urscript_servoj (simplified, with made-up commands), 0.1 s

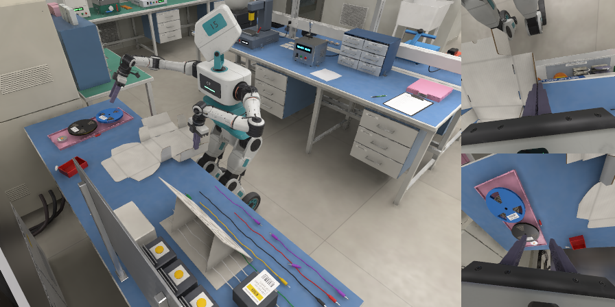R joints 94 55 -70 92 65 -93 51, 606 -384 1040, 53 -20 -83, 35 94 0, 60. L joints 87 55 -81 123 91 -87 67, 395 178 886, 9 -14 -99, 2 99 -14, 2. Torso joints 287. Base. Camera 1126 1333 1909, -51 -60 -62, -76 65 0
right: servoj([1.6493, 0.9651, -1.2224, 1.6024, 1.1353, -1.6303, 0.8938])
right: rq_move(135)
left: servoj([1.5203, 0.9635, -1.4066, 2.1512, 1.5870, -1.5216, 1.1732])
left: rq_move(251)
set_torso([0.287])
set_base([0.000, 0.000, 0.0000])

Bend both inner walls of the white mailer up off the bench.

right: servoj([1.6485, 0.9642, -1.2232, 1.6007, 1.1341, -1.6290, 0.8935])
left: servoj([1.5111, 1.0120, -1.3993, 2.0613, 1.5973, -1.5394, 1.0388])
left: rq_move(255)
set_base([0.000, 0.000, -0.0001])
